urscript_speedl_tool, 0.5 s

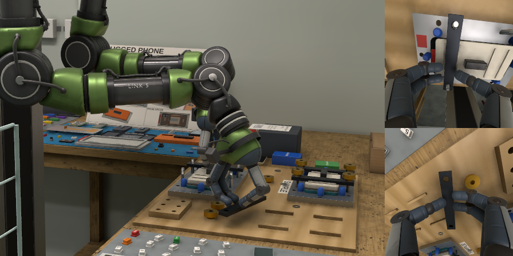R 96 376 1128, 2 100 1, -78 1 63, 10, tips 0 -13 129, 12 14 131, -12 14 131. L 47 367 1403, 0 100 0, -26 0 -97, 19, tips 0 18 129, 12 -18 131, -12 -18 131. Base. Camera 411, 1 20 98, 100 -3 0

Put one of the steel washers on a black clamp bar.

speedl(in_tool([-0.120, 0.013, -0.036, 0.06, -0.44, 1.75]), a=5) # right
rq_move(255) # right
set_thumb([0.000, 0.000, 0.000]) # right
set_index([0.000, 0.000, 0.000]) # right
set_middle([0.000, 0.000, 0.000]) # right
speedl(in_tool([0.014, -0.012, -0.021, -0.04, 0.00, 0.00]), a=5) # left
rq_move(217) # left
set_thumb([0.000, -0.002, -0.001]) # left
set_index([0.000, 0.005, -0.001]) # left
set_middle([0.000, 0.005, -0.001]) # left
set_base([0.000, 0.000, 0.000])
